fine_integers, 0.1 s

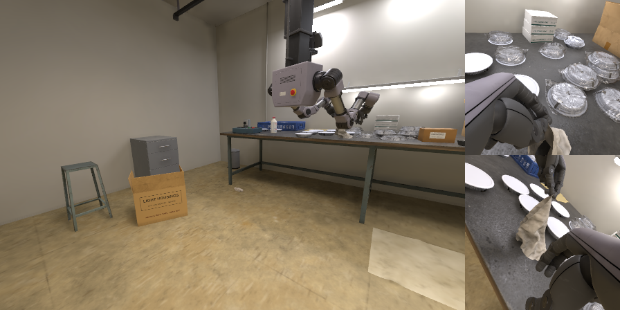R 604 -186 951, 6 7 -100, 71 70 9, 38, tips 15 20 124, 23 73 125, 5 74 125, -11 40 66, -27 37 59. L 718 27 998, 0 -66 -75, -98 -14 12, 0, tips 15 -54 119, 21 -58 126, 5 -42 118, -12 -43 55, -28 -40 51. Base. Camera -1119 -854 1037, 55 81 -21, 83 -56 -2
60429,-18614,95147,11959,28719,1290,3794,1529,2014,12433,2279,7264,12547,500,7351,12542,-1132,4019,6587,-2699,3735,5918,71784,2658,99794,19348,-16076,6150,0,1531,-5429,11870,2141,-5837,12641,500,-4153,11781,-1177,-4276,5541,-2770,-3994,5104,0,0,0

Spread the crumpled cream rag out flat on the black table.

60442,-18609,95153,11959,28715,1288,3786,1521,2024,12430,2287,7257,12550,500,7347,12545,-1151,4017,6597,-2729,3730,5851,71752,2829,99697,19354,-16072,6131,20,1987,-7533,10511,1939,-3506,11607,500,-3846,11579,-1164,-4258,5562,-2734,-3945,5128,11,-13,-2
